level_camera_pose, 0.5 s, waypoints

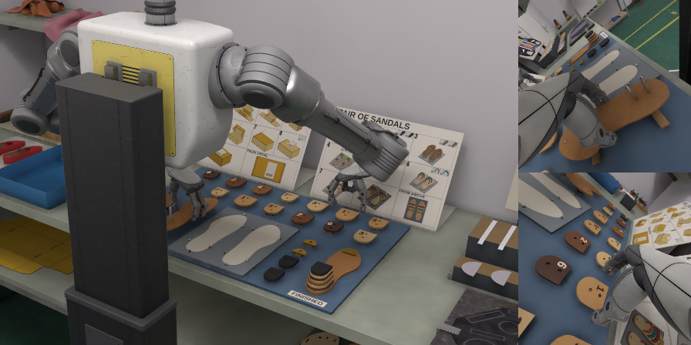R 287 939 1880, 0 100 0, -84 1 54, 78, tips 11 4 134, 25 98 135, 6 98 135, -11 43 72. L -187 934 1799, 0 100 0, -85 0 53, 57, tips 13 -14 134, 26 -85 135, 7 -88 135, -11 -46 61. Base. Camera 989, 1 41 91, 100 -3 0
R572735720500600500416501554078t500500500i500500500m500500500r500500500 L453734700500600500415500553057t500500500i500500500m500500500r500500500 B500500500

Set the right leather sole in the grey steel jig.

R572735720500600500416500554078 L472732689500600500415500553042t503464491i498518496m499520495
